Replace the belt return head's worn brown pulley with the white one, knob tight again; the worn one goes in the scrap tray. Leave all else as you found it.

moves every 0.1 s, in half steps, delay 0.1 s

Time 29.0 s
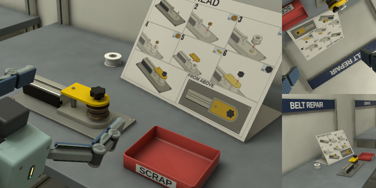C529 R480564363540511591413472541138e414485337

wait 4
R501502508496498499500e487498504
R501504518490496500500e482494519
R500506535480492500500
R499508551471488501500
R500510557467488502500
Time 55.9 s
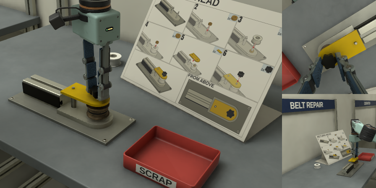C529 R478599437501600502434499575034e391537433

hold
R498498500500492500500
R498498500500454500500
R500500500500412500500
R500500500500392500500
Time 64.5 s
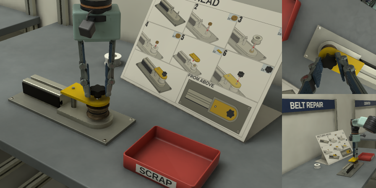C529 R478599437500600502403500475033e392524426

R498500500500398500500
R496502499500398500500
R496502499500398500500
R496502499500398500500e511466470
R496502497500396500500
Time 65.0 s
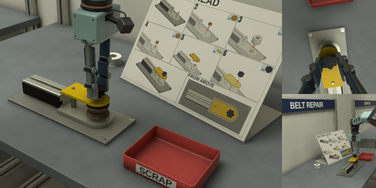C529 R479599438500600502465501406033e395513418

R496502497500398500500
R496502497500398500500
R496502497500398500500
R496502497498398500500
R496502497498398500500
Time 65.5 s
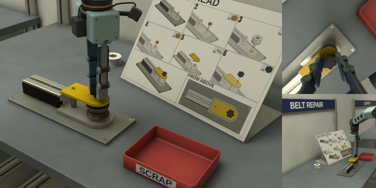C529 R478598438500600501556501417033e399504409

R498500498500420502500
R499496496500462502500
R499494496
hold
hold
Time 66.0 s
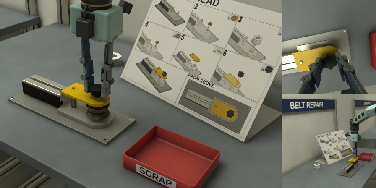C529 R478598438500600501587501451033e402500403

hold
R504486503
R508474510500504500500
R529486533500514500500
R550508560500524500500
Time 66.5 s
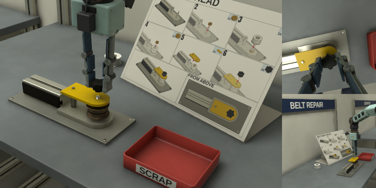C529 R479594439500600501586501449033e402500403

R563532572500532500500
R565546572500534498500
R557558567502532498500
R547566555502530498500
R529556533502524498500
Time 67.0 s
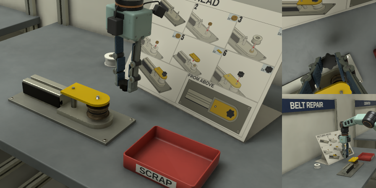C529 R495605458499600500568501427033e416518421

R512540514504516499500
R501520504
hold
hold
hold
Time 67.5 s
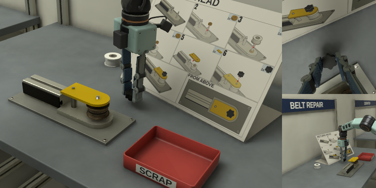C529 R497613461499600502560502420033e420525425

R502510500498502500500
R502520502
R500522502
R500516500
R500510500
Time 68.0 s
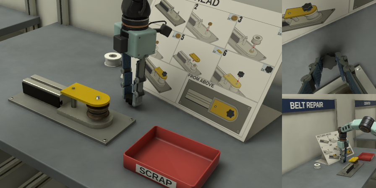C529 R498616461499600501560501420033e420526426

R500506500500500500515
hold
hold
hold
hold
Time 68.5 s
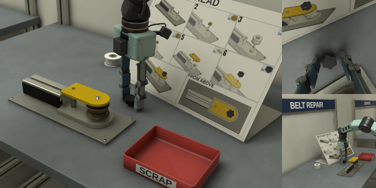C529 R498618461499600501560501420049e420527426

hold
R500486500
R500470500e500482488
R498454498502500498500
R493446493505498497540
R476448484510492492540
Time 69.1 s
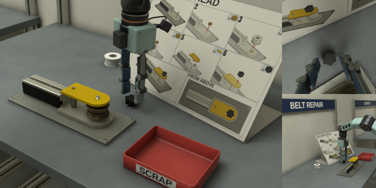C529 R497612461500600501560501420049e420524424

R460454473515488486540
R448460460518484481540
R445466456520482479540
R443468455522482479540
R444470458520484481536
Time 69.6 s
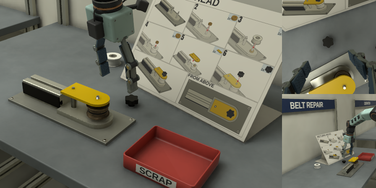C529 R487599453513598517569503428102e401504409

R454476463515486484500
R464482471512490488500e488454396
R468484476510490490500e495464404
R469488478512490490500e488476419
R471496483514488488500e483486434
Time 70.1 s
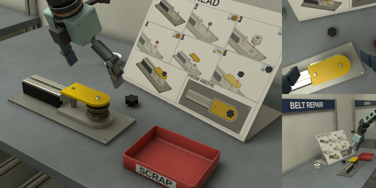C529 R475593443525591534578503437138e392488378

R476506488515488486500e488490443
R487512494510490490500e512490455
R496516499507494493500
R502510502
hold
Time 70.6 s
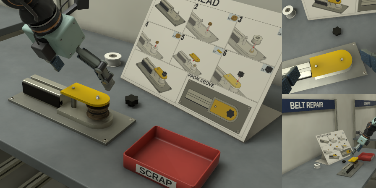C529 R471594440530583547583501445138e393485364

hold
hold
R502512502
R503522505
R506526503498500502500
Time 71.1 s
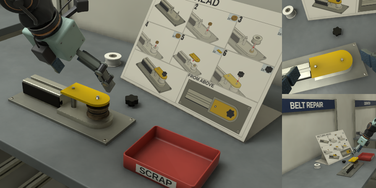C529 R471595441530583547583501445138e396485363

R503520505
R503514509502500498500e519500505
R503514509502498498500e499502526
R503520505e496504534
R503520505e501506529
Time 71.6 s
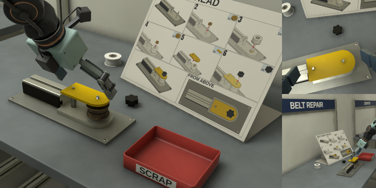C529 R472601442530583547584501445138e403484364

R502514502e503504517
Re503502507
hold
hold
R500500500500500500467
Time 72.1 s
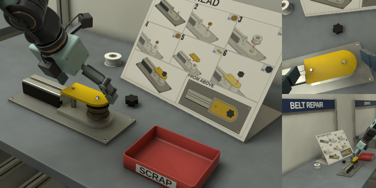C529 R472604443530583547584501445138e403485368

hold
hold
hold
hold
hold
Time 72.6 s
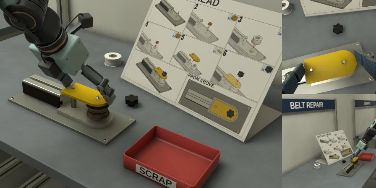C529 R472604443530583547584501445118e403485368

hold
hold
R500488500
R500474502
R502462511
R505456519e483500493
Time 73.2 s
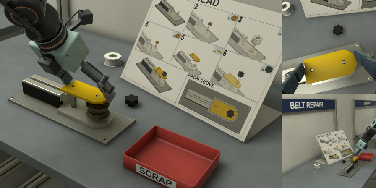C529 R472601443530583547584501445118e403485365

R506472525
R507492530
R511506532
R509508532e489512551
R507506532e484514554
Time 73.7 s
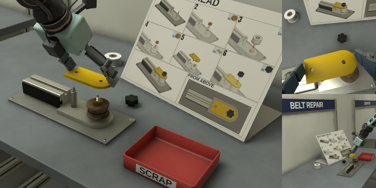C529 R474596450530583547584501445118e400485370

R504514547e487520565
R506526570e491532584
R499538585e494540590
R491544588e496542582
R484546578e498540571
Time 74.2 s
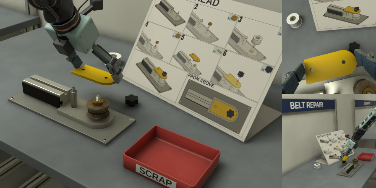C529 R475602466529584547584501445118e396493391

R484548566e497540562
R490544545e495534550
R494534521e496524532
R497518504
R500504498500500500500
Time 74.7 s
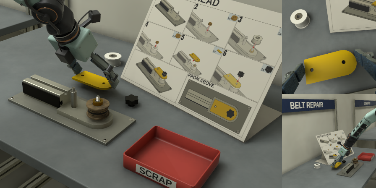C529 R472615481529583547584501445118e395503407

hold
hold
R500502500
R500510500
R500518500e498512514
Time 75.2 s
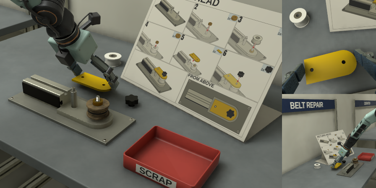C529 R472616480529583547584501445118e395503407

R500522500e493516517
R498520500e493514515
hold
R500502500500500500518
hold
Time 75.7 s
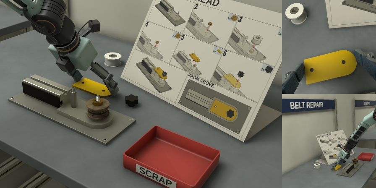C529 R471620480529583547584501445118e394506411

hold
hold
hold
hold
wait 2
R500486500
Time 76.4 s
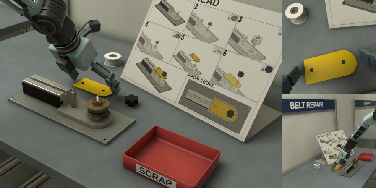C529 R472620480529583547584501445136e394506411

R501470496500500500460
R501454484500500500460
R501446470500502500460
R502444441500506500460
R504450418500508500460
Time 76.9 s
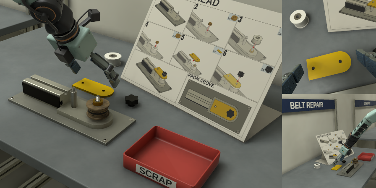C529 R472611477530583547584501445118e392502405

R506452406500508500460
R507454402500510500460
R505456403498510500467
R504460405498508502500
R506462408498508502500
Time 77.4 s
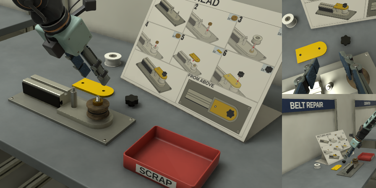C529 R473597452534583545579501439047e389490382

R507468414500510500500e447502468
R506488444500508500500
R506512477498506500500
R509518493
hold
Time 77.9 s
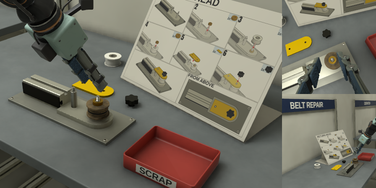C529 R475593435536583542575502433043e383488372

hold
hold
R502510502
R505524505
R507536507
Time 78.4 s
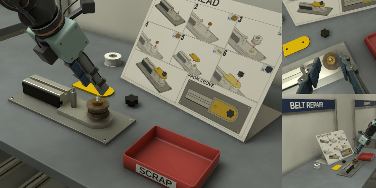C529 R476594435536583542574501433043e385488372

R507538509e556492496
R507532507
R505520505
R502510502
hold
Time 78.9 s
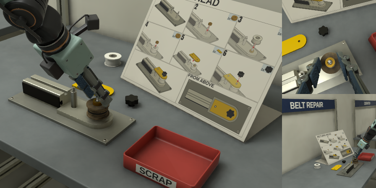C529 R478603437537583542574501433043e398486371

hold
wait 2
R500500500500500500460
R500500500500500500460
R500500500500500500460
R500500500500500500464
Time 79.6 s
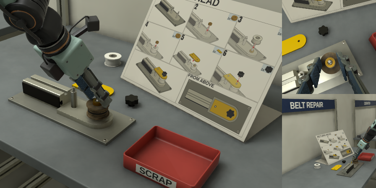C529 R478603437536583542574501433036e398486371

hold
hold
hold
hold
R500486500
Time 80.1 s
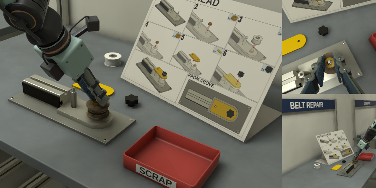C529 R478603437537583542574501433022e398486371

R500472500
R504456501
R512450502500502498500
R532472506500504500500e498504512
R551500509500506500500e542500517
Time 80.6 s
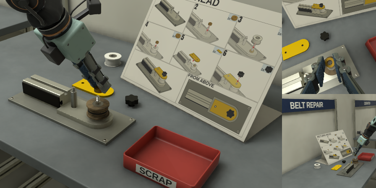C529 R479594437537583542574501433022e390487372

R565514509500508500500e548506539
R563520511500508498500e534516563
R563526511500508498500e526528584
R571532512500508498500e533538589
R583536514500508498500e550544586
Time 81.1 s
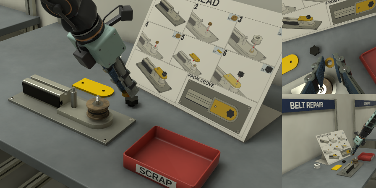C529 R496599440540583538569501427022e399491387

R587542513500510500500
R579546512502510500500
R557544510502508498500e536550561
R528534505500506498500e512540547
R508522501e502520525
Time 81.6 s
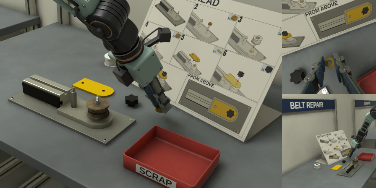C529 R516611443542584535563501422022e413504408

R500508500500502498500
R500502500
hold
hold
R500510498
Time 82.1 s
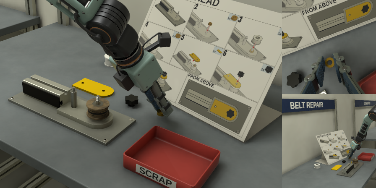C529 R516613444543583535562501421022e413507411

R500520498500500502500e503516517
R500522498e502522523
R500518500e499520520
Re500510510
R500502500500500500516
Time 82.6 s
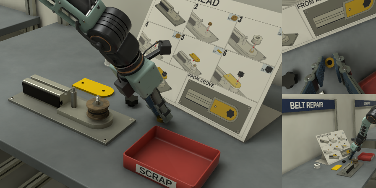C529 R516618443542584534562501421022e413510415

hold
hold
hold
hold
hold
R500488500
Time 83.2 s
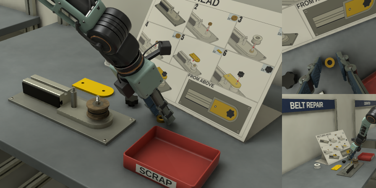C529 R516618443542584534562501421039e413511415

R498474500500498500534
R490456500
R475448502500498500500
R451448500500496500500
R429454498500492500500
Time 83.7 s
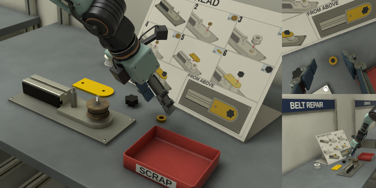C529 R512608443542584535563501422072e409506411

R414460491500490498500
R407464484500490498500
R407470474500490500500
R408478468500490502500e430472425
R412484468500490502500e427488441
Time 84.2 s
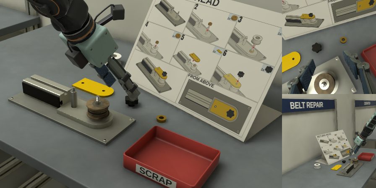C529 R488597439540583540570501428073e391494392

R423492474500490500500e433498454
R454508486e471496470
R484520499500496500500e511492486
R500516502
R500506500
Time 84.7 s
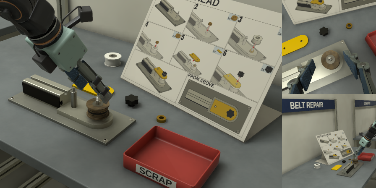C529 R475598434537583542574501433073e380491381

hold
hold
R502514502
R505528505
R511540508500500502500e557488500
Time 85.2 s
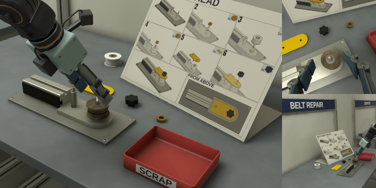C529 R476600435537583542574501433073e383491380

R510544510e557494510
R507536507e540500513
R503524505e522504514
R502512502e510502510
hold
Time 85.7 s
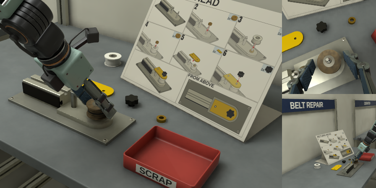C529 R478610437537583542574501433073e395489382

hold
hold
R500500500500500500460
R500500500500500500460
R500500500500500500460
R500500500500500500460
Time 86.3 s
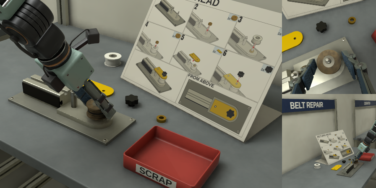C529 R478610437537583542574501433060e395489383

R500500500500500500490
R500500500500500500490
R500500500500500500490
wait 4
R500486500
R500470500
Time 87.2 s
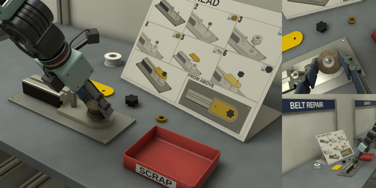C529 R478610437537583542574501433051e395489383

R500452500
R500440500
R503436496
R512442492500504500500
R535460474500510500500e481510517
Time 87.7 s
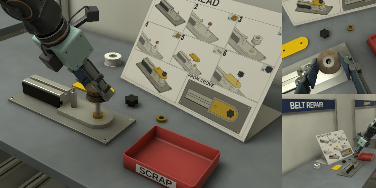C529 R478597436537583542574501433051e385489379

R557486453500516500500e518502513
R576504438500520500500e548492504
R581514433500522500500e563490501
R581516433500522498500e565492501
R581516431500524498500e564496507
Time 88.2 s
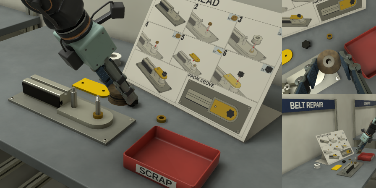C529 R494593424542583536564502423051e391489381

R581518431500524500500e564504517
R581520433498524500500
R576522438498522498500
R564526446500522498500
R541530464500516500500
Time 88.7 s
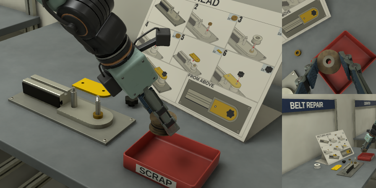C529 R516598406549583527546502411051e409491386

R515530484498510500500
R502518498
hold
hold
hold
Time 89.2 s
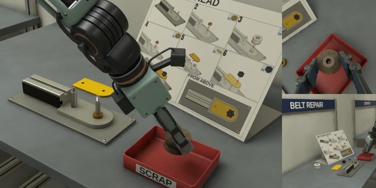C529 R521604401551583522538501407051e415493390

hold
R500512500
R498526500
R498542500500502500500e519520532
R498550502e518536558
R500542502e515536555
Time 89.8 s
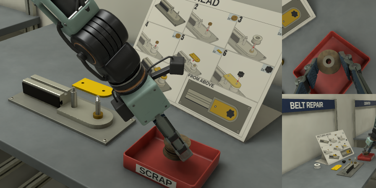C529 R521609401551583522537502407051e418495393

R500526500500500498500e508526536
Re503512517
R498502500500500500513
R500500500
hold
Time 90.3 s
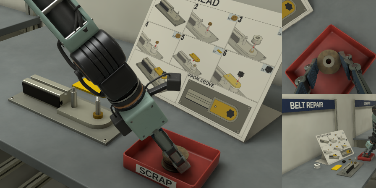C529 R521616401552583522537501407052e420501402

hold
hold
hold
R500486500
R500468500
R498450502
